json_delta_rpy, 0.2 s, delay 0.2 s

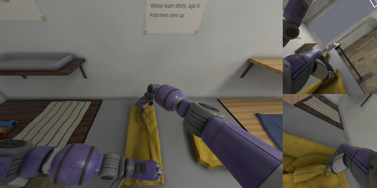R 611 -8 39, -6 -16 -99, 37 91 -17, 0, tips 16 38 125, 22 52 126, 5 49 125, -13 47 122. L 245 -69 33, 0 -50 -87, 0 87 -50, 0, tips 15 -37 125, 21 -50 126, 5 -49 126, -13 -47 122. Base. Head 0 40. Camera 164 0 583, 77 0 -64, 0 -100 0

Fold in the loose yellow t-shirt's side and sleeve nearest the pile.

{"right": {"position": {"x": 0.0, "y": 2.0, "z": -0.2}, "thumb": {"thumb_x": 0.1, "thumb_y": -3.3, "thumb_z": 3.0}, "index": {"index_x": 0.1, "index_y": 3.5, "index_z": 2.2}, "middle": {"middle_x": -0.5, "middle_y": 2.3, "middle_z": 0.6}, "ring": {"ring_x": 0.0, "ring_y": 3.0, "ring_z": 0.0}}, "left": {"thumb": {"thumb_x": -1.7, "thumb_y": 4.4, "thumb_z": 3.0}, "index": {"index_x": 0.3, "index_y": -4.4, "index_z": 2.5}, "middle": {"middle_x": -0.4, "middle_y": -2.8, "middle_z": 0.5}, "ring": {"ring_x": 0.0, "ring_y": -1.7, "ring_z": 0.1}}}
